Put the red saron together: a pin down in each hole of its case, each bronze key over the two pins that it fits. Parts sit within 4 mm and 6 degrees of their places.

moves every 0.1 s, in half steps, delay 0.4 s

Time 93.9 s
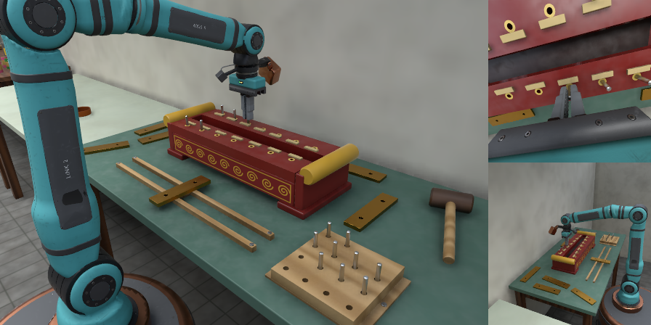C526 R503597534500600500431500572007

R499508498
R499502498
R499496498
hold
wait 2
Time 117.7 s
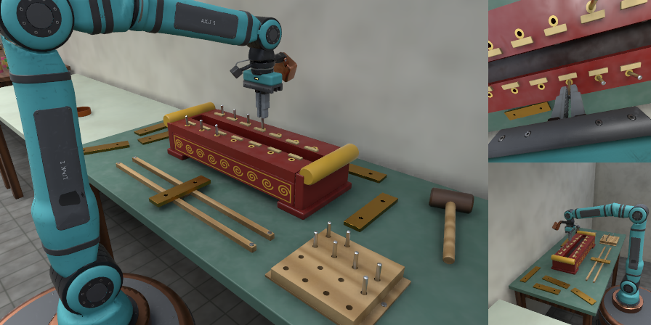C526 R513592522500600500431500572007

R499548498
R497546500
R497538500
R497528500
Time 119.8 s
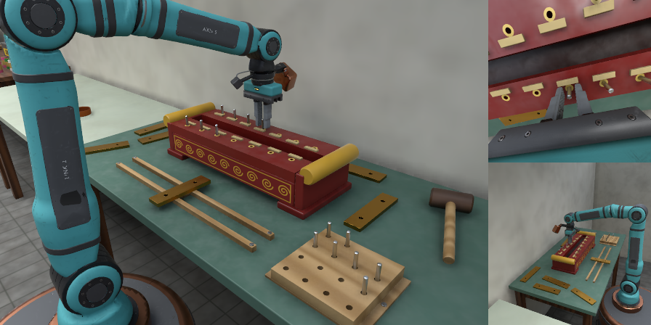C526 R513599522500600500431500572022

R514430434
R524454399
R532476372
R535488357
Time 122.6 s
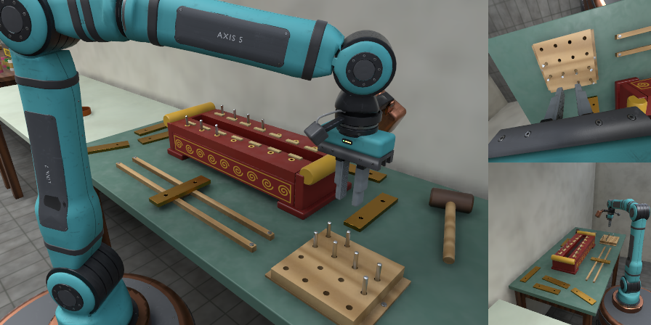C526 R546588393500600501431499572022

R501582487
R499562496
R499550498
R497536500
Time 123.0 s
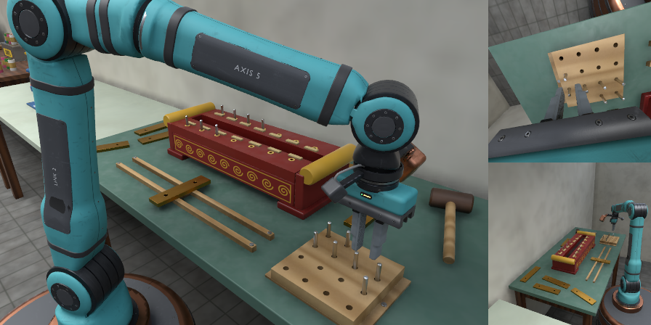C526 R550602379500600501431499572022

hold
hold
hold
hold
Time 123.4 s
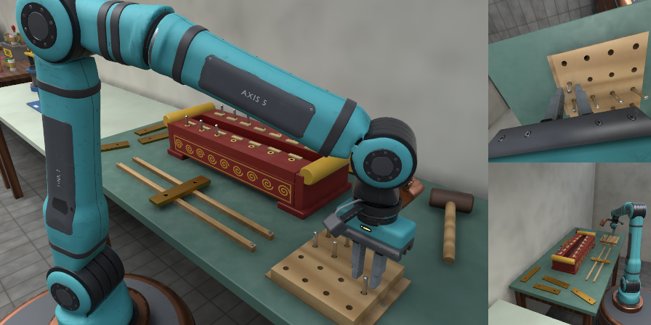C526 R550615377500600500431500572022

hold
hold
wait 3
R498498501500500500478
hold
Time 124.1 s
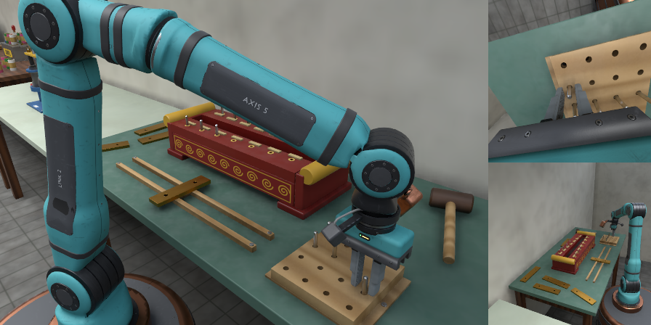C526 R550619377500600500431500572022

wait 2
R496486501
R496464501
R497436502
R495408503
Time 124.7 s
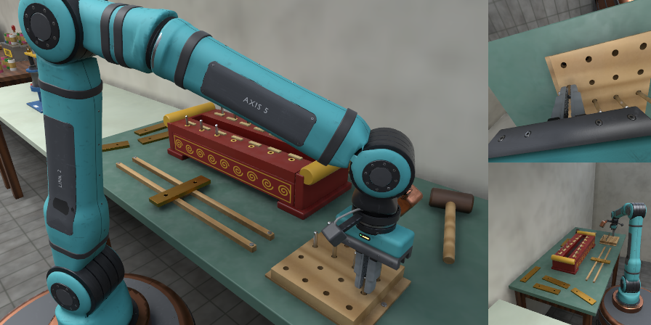C526 R550619377500600500431500572007

R492388516
R482374533
R470374558
R459386583
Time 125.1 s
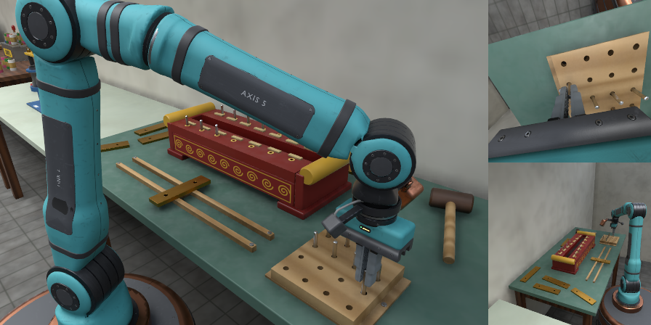C526 R550613377500600500431500572007

R447406604
R441426621
R435444630
R433460634
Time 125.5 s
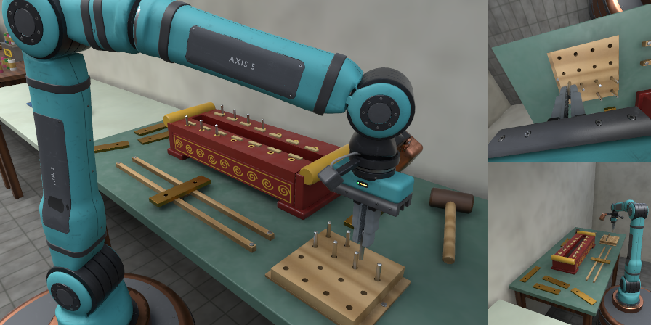C526 R548596382500600500431500572007

R431472638
R431482638
R431490640
R431494640
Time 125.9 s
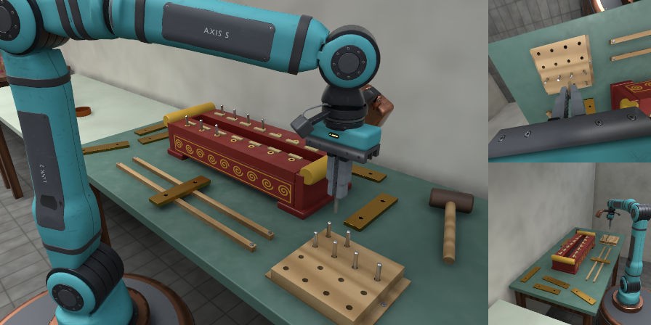C526 R541585398500600499431500572007

R431496640
R431498640
R431498640
R432500642
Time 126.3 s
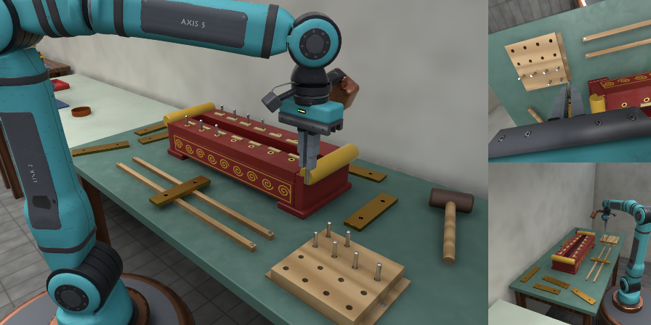C526 R531582419500600499431500572007

R432498642
R432500642
R431500640
R431500640
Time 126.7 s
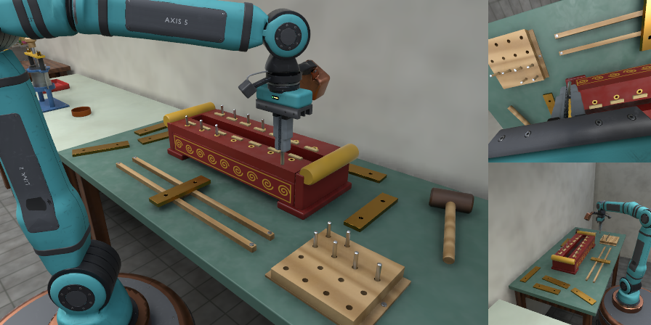C526 R521582440500600499431500572007

R431502640
R431504640
R432508639
R435512632
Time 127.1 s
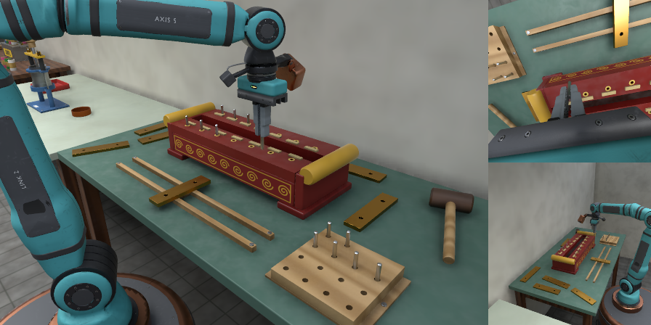C526 R509582464500600499431501572007

R442516618
R452520595
R467524568
R480528541
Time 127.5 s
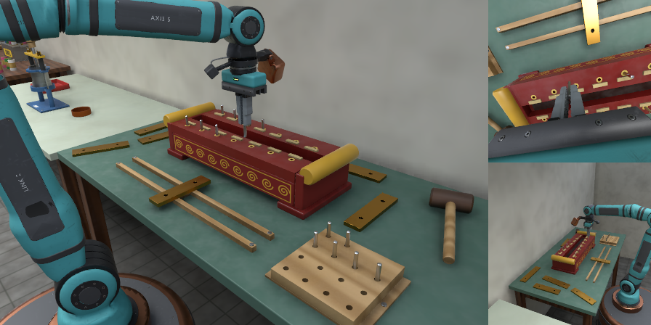C526 R499582485500600499431501572007

R490526520
hold
hold
hold
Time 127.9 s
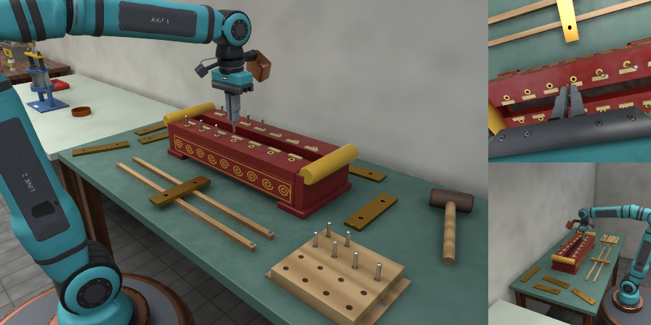C526 R493586499500600499431500572007

hold
hold
hold
hold
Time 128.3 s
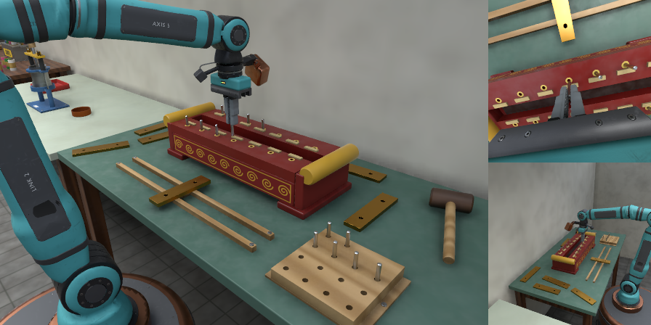C526 R492588501500600500431500572007

R500500497
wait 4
R499506498
R499514498
R499524498
